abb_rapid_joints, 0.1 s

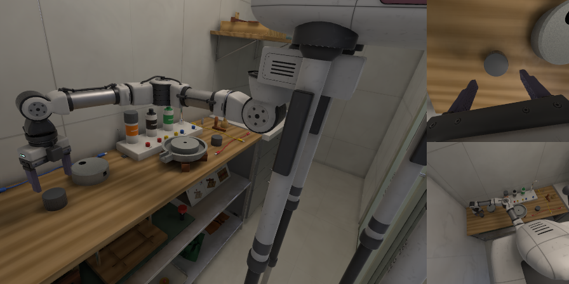R joints -2 88 -91 78 89 -89 67, 694 398 902, 0 0 -100, 24 -97 0, 84. Torso joints 663. Base. Camera 29 607 1325, 47 -77 -43, -82 -56 10
MoveAbsJ [-2.3,88.4,-90.7,78.0,88.5,-89.0,66.5], vmax, fine, tool0;
g_MoveTo 83.7;
Set_torso [662.8];
Set_base [0.0,0.0,0.0];

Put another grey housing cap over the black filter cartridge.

MoveAbsJ [-2.3,88.0,-90.9,77.6,88.3,-88.7,66.4], vmax, fine, tool0;
